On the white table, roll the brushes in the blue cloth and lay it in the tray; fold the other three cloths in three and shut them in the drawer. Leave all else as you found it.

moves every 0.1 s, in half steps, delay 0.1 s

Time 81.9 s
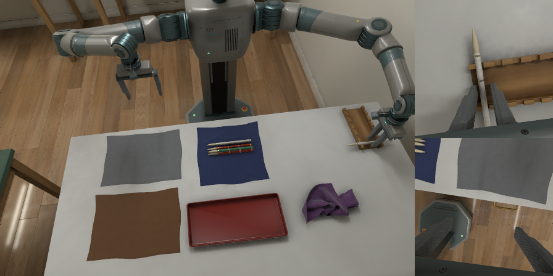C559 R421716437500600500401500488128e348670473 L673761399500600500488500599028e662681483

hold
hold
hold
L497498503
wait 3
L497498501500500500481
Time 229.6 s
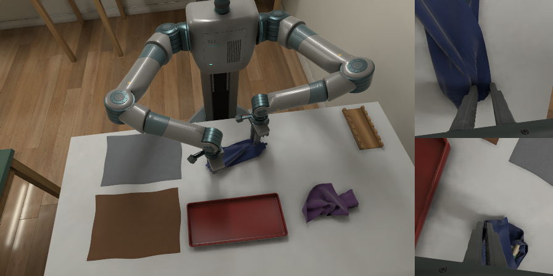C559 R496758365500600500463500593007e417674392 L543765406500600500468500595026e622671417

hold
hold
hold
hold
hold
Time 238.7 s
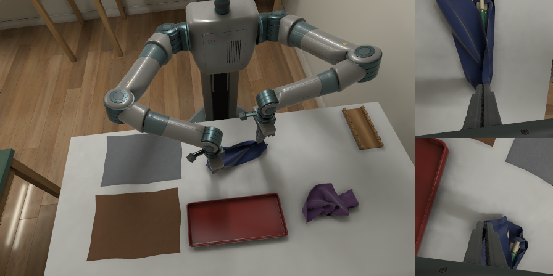C559 R496756364500600500468500595007e417673392 L546747394500600500473500596002e624660421

R499496502498508499500 L511480461500508500500
R500498500500508500500 L510486459498508499500
R500498500500510500500 L510490459498508499500
R501498498500510500500 L510492459498510499500
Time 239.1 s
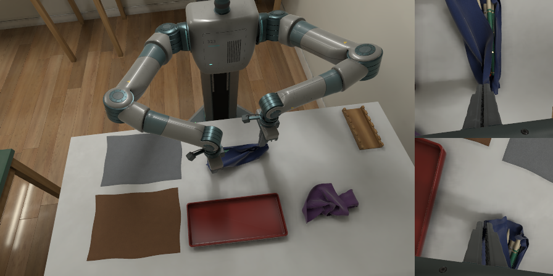C559 R496756364500600500473500596007e417673392 L548744388500600500478500598002e624659421

R499498497500510500500 L510494459498510499500
R499498497500508500500 L509496461500510500500
R501498498500508500500 L509496467
R501498498 L507496473500506500500
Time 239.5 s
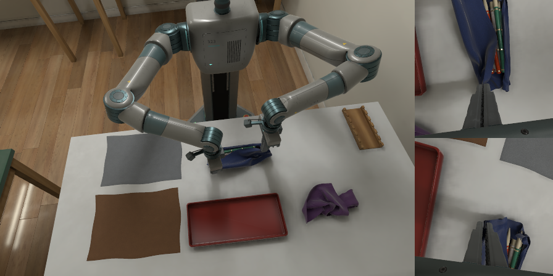C559 R496756363500600500478500598007e417673392 L549743381500600500483500599002e623661420

L505496483
hold
hold
hold
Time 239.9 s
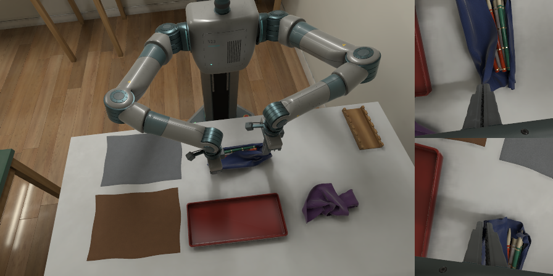C559 R496756363500600500479500598007e417673392 L550743378500600500485500599002e623661420

hold
hold
hold
hold
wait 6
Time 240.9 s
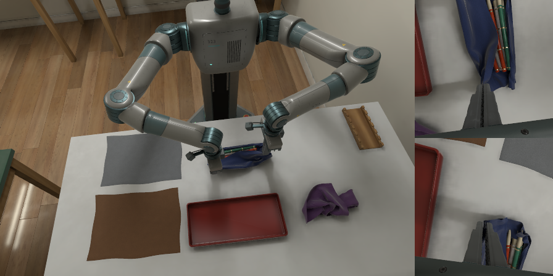C559 R496756363500600500479500598007e417673392 L550743378500600500484500599002e623661420

R500500500500502500500 L502504494
R501502498 L504508484500502500500
R500504494500504500500 L507516473500504500500
R501506492500504500500 L510518465e487514488
R501506492500506500500 L512522460498504499500
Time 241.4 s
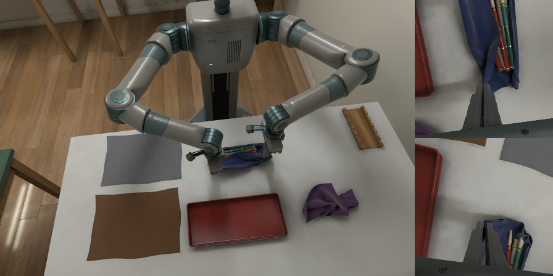C559 R496756362500600500481500598007e418674392 L551745375500600500486500599002e622663419

R501506492498506499500 L512522460498504499500
R501506492498506499500 L511524461
R501506492 L510526463
R499508491500504500500 L509530467
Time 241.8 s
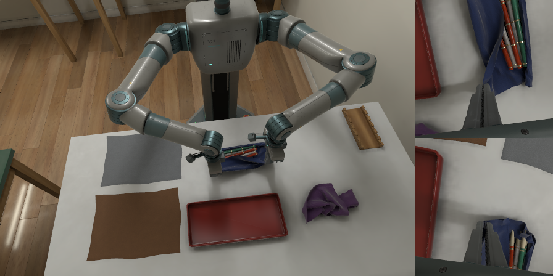C559 R496758360500600500484500599007e418674392 L553749368500600500488500599002e621666417

R499512491500504500500 L508534469
R500514489500504500500 L509538471
R501516492500504500500 L509538473
R501516492 L507540477
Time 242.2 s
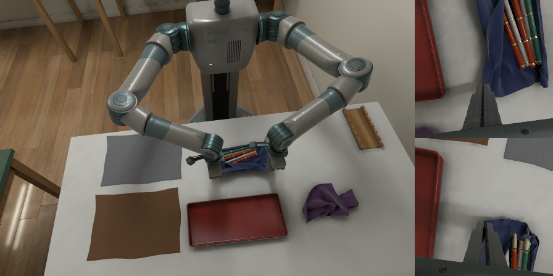C559 R496760359500600500486500599007e419676391 L554755363500600500488500599002e619670416

R501516492499504502500e512506496 L506538479
R501514492 L505534483
R500510494 L503528486
R499506497498502499500 L503518493
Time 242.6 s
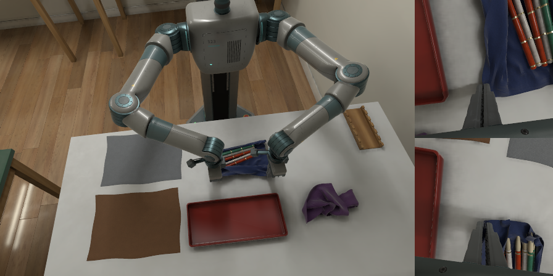C559 R497762357500600500487500599007e420677391 L555761360500600500488500599002e618673415

hold
hold
hold
R499498502500500500500
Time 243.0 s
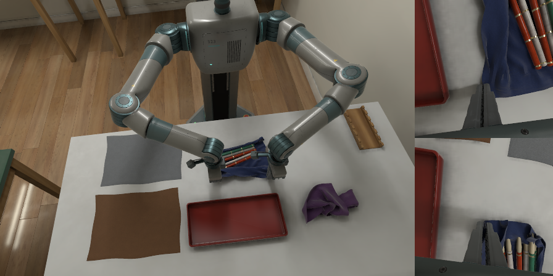C559 R496763357500600499488501599007e420677391 L555762359500600500488501599002e618675414

hold
hold
hold
hold
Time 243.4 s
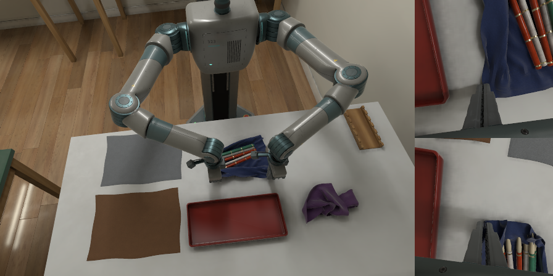C559 R496763357500600500488500599007e420677391 L555763359500600500488500599002e618675414

hold
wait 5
R501498503500500500503 L499496502500500500510
L499496502500500500506
R501496503
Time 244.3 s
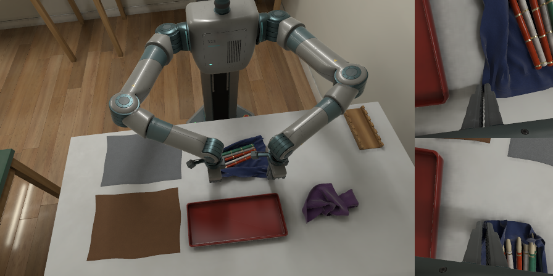C559 R496763357500600500488500599009e420677391 L555762359500600500488500599012e618675414

hold
hold
R499498502
hold
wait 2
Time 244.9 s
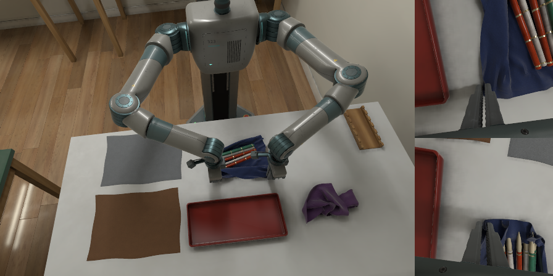C559 R496763357500600500488500599009e420677391 L555762359500600500488500599006e618675414

hold
hold
hold
hold
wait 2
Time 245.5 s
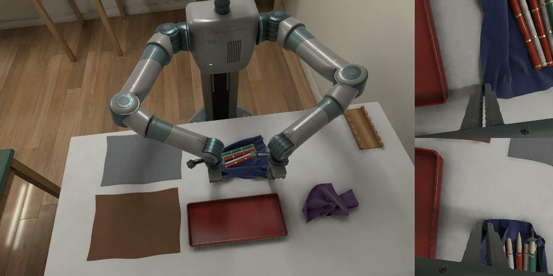C559 R496763357500600500488500599009e420677391 L555762359500600500488500599006e618675414

hold
hold
hold
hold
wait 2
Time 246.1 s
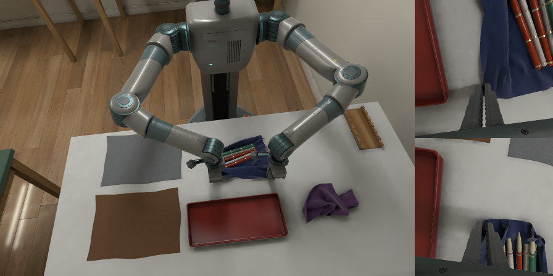C559 R496763357500600500488500599009e420677391 L555762359500600500488500599006e618675414

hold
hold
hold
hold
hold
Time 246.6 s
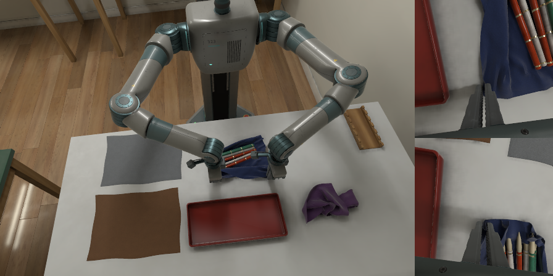C559 R496763357500600500488500599009e420677391 L555762359500600500488500599006e618675414

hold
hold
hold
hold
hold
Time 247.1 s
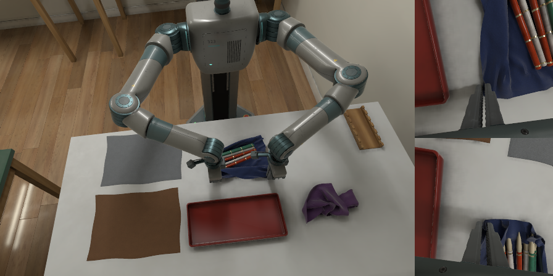C559 R496763357500600500488500599009e420677391 L555762359500600500488500599006e618675414

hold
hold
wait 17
R499498502500500500512 L499498502500500500510
R499496502 L499496502e494498498
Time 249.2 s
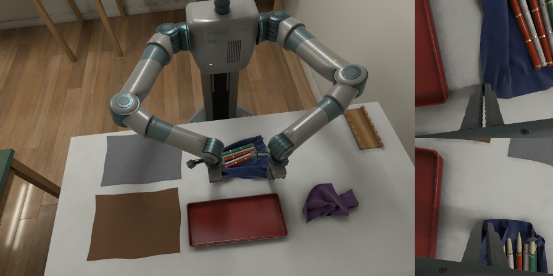C559 R496763357500600500488500599013e420677391 L555762359500600500488500599010e618675414

Le494496498
hold
R499496502500500500506 L499496502500500500506
R499496502
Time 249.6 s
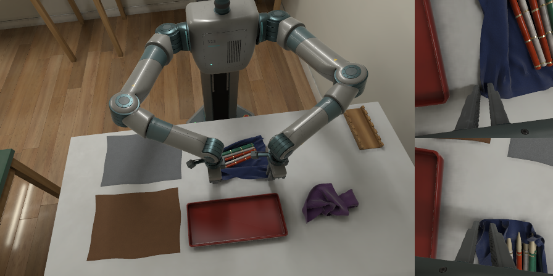C559 R496763357500600500488500599027e420677391 L555762359500600500488500599022e617674414

R499490502 L501492503
R499480504 L500486506
R495466507 L500476511500500500504
R494452510 L498466516
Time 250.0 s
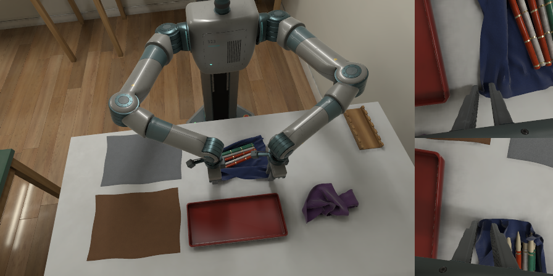C559 R496760357500600500488500599027e420675391 L555760359500600500488500599026e618673414

R490444513 L497458523
R490444515 L497458529
R487452516 L497462533
R487464523 L495468539
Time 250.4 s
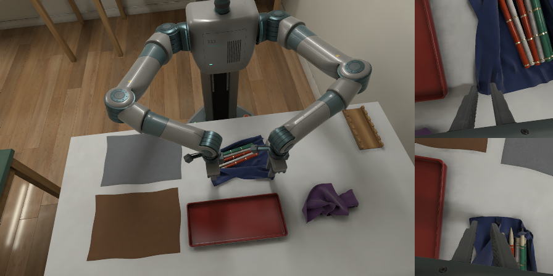C559 R495752359500600500488500599027e417671392 L555754363500600500488500599026e620669416

R483474532 L491472550e513480512
R480480544 L487476564e517476516
R478484556 L485476576
R476484566 L483478586
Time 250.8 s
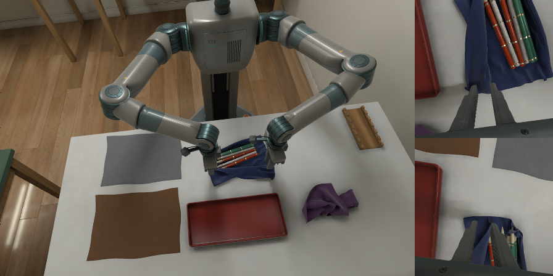C559 R492749365500600500488500599027e413669394 L553750372500600499488501599026e623665419

R475486572e465484516 L481480589
R475488574 L480482593
R476490575 L479484591
R478490571 L480486587
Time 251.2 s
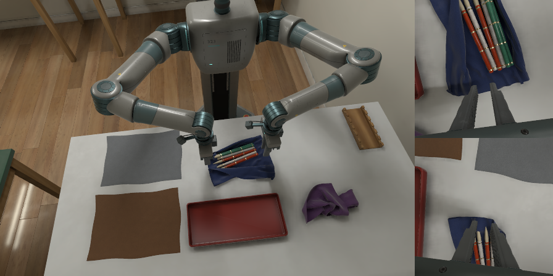C559 R488747376500600499488501599027e406666397 L550748386500600499488501599026e626662421

R482490562 L484486578e505484509
R484492552 L487488564
R487494538 L491492548
R492496525 L494496530
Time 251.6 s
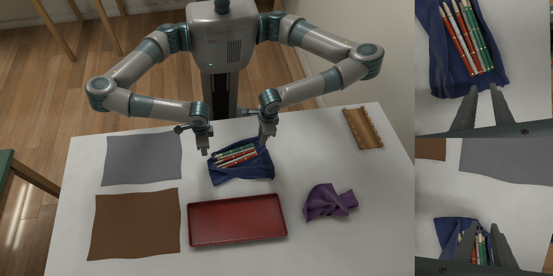C559 R485746384500600499488501599027e402665399 L548746397500600499488501599026e626660423

hold
hold
hold
R500500500501492498500
R498498499500484496497
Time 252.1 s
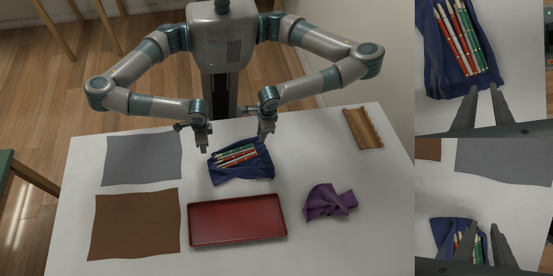C559 R485746386500600500488500599027e402665400 L547746398500600500488500599026e626660423

R499498497499476491500
R499498497500472489500
R499498497499466487500
R500498496499464487500
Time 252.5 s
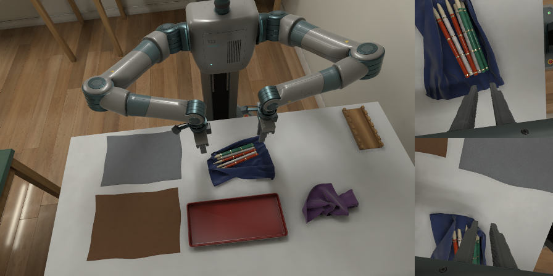C559 R484746385504600500475501597024e398667401 L547746398500600500488500599026e626660423

R498498495497460486500e473514513
R498500495497460486500
R498498495496458483500
R498498495496456483500
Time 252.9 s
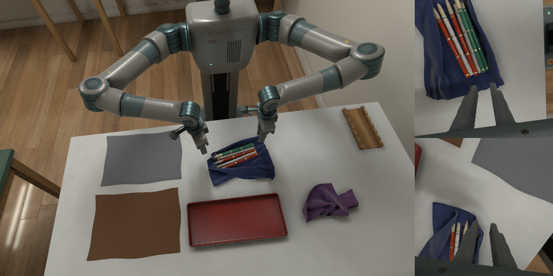C559 R484746384512599501455505589024e393670403 L547746398500600500488500599026e626660423

R499498493494456483500
R500498494494456483497
R500500496492456482500
R500498496491458484500
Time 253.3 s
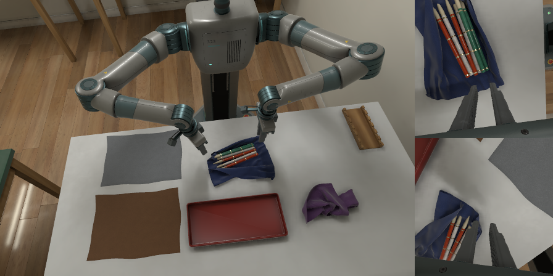C559 R484746383521598502436512576021e388674406 L547746398500600500488500599026e626660423

R499498497491458484500
R501498498491460484500
R503500499490462483500
R503502499489462485500
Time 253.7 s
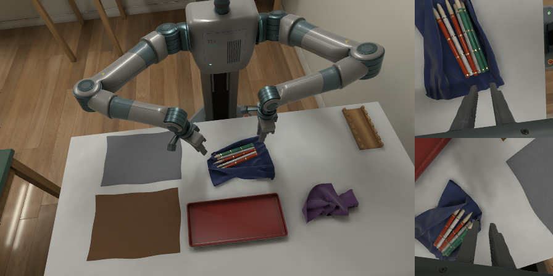C559 R484746382529595504422522558021e384678409 L547746398500600500488500599026e626660423

R504504500487462484500e485520511
R509506499487462484500
R510512502486462481500
R513514501486462481500
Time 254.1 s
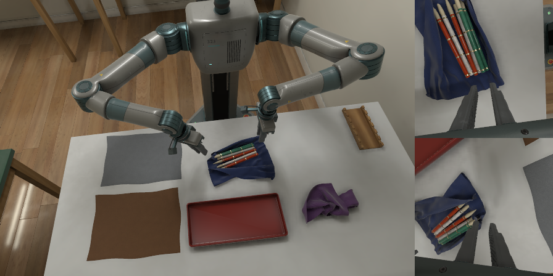C559 R484747381537593504414533539021e381681411 L547746398500600500488500599026e626659423

R514518502484462481500
R514518502483462483500
R514518502481462482500
R514518502481464482500
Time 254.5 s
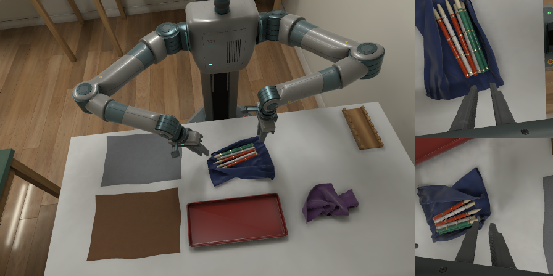C559 R487750381545589505412544517021e378687413 L547746398500600500488500599026e626660423

R516520502483468483500
R516518502484470485500
R514518502484474487500e496524505
R512516503486476488500e496520505
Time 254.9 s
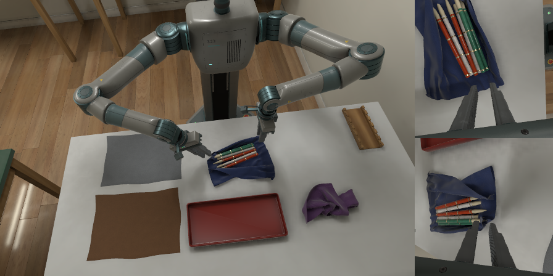C559 R489753381552585506415552496021e377692414 L547746398500600500488500599026e626659423

R510512502487480488500e496518505
R507510503490484492500e499514502
R506506502493490495500
hold
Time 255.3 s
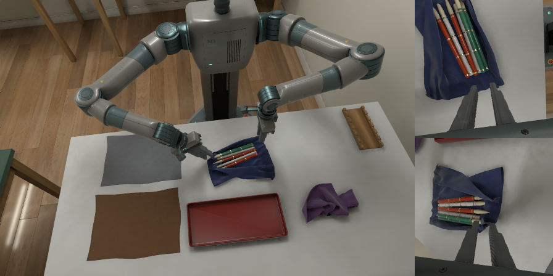C559 R490755381556582507419557483021e376694415 L547746398500600500488500599026e626659423

hold
hold
hold
R506502502
R509508504
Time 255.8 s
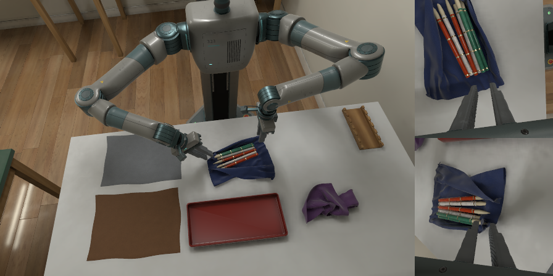C559 R491756381557582507420557482021e376694415 L547746398500600500488500599026e626659423

R514514503
R514518503
R514518503
R511516504
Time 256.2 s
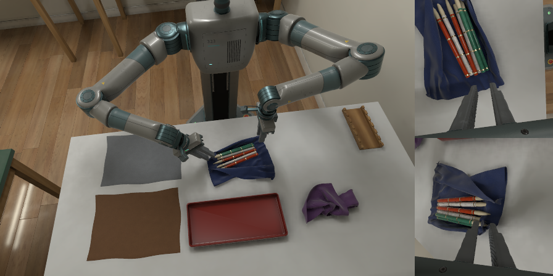C559 R492758381557582507420557482021e378695414 L547746398500600500488500599026e626659423

R509508504
hold
hold
hold
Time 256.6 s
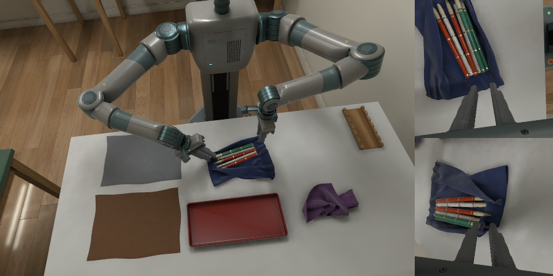C559 R494760382557582507420557482021e379696413 L547746398500600500488500599026e626659423

R501498503500500500478
hold
hold
hold
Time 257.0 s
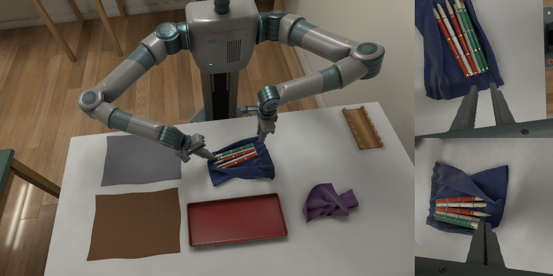C559 R494760382557582507420557482002e379696413 L547746398500600500488500599026e626659423

hold
hold
hold
hold
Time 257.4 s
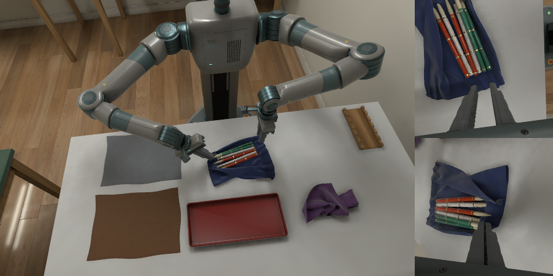C559 R494760382557582507420557482002e379696413 L547746398500600500488500599026e626659423

hold
R499496504502504501500
R496492505507510505500
R493488508510516508500
R490486509513522512500
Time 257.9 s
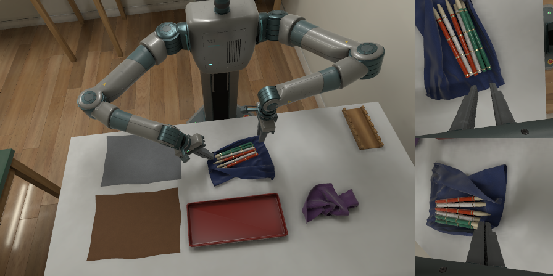C559 R493759382556583507418556487002e379695413 L547746398500600500488500599026e626659423

R489484511514524512500
R488484513514526512500
R488482513514526512500
R488484513513524512500
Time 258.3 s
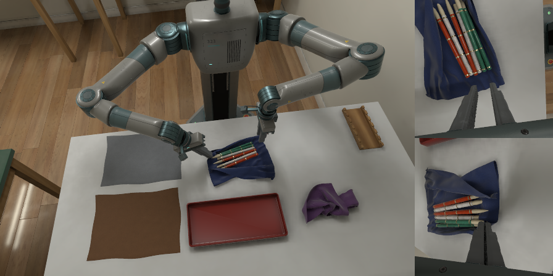C559 R491757384551586506414551502002e379692413 L547746398500600500488500599026e626659423

R490486509511522511500
R493490508509518510500
hold
hold
